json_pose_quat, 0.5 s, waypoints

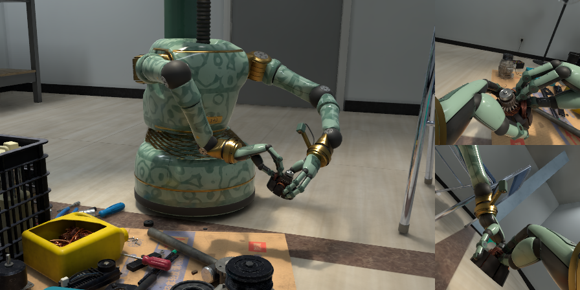R 431 27 213, 58 42 -70, 54 44 72, 0, tips 12 32 105, 15 42 104, 4 44 105. L 443 37 182, -34 -73 -59, -92 39 6, 68, tips 14 1 105, 17 -81 105, 3 -80 105. Camera 1367 -653 568, -85 46 -24, 47 88 1
{"right": {"position": [0.431, 0.027, 0.213], "rotation": [0.186, 0.403, 0.828, 0.343], "gripper": 0.000, "thumb": [0.012, 0.032, 0.105], "index": [0.015, 0.042, 0.104], "middle": [0.004, 0.044, 0.105]}, "left": {"position": [0.443, 0.037, 0.182], "rotation": [0.388, 0.505, -0.737, 0.228], "gripper": 0.068, "thumb": [0.014, 0.001, 0.105], "index": [0.017, -0.081, 0.105], "middle": [0.003, -0.080, 0.105]}}

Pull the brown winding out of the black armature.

{"right": {"position": [0.432, 0.026, 0.229], "rotation": [0.187, 0.403, 0.827, 0.345], "thumb": [0.015, 0.050, 0.097], "index": [0.016, 0.032, 0.101], "middle": [0.004, 0.038, 0.102]}, "left": {"rotation": [0.387, 0.504, -0.738, 0.228], "gripper": 0.053, "thumb": [0.015, -0.038, 0.100], "index": [0.016, -0.053, 0.104], "middle": [0.003, -0.066, 0.104]}}
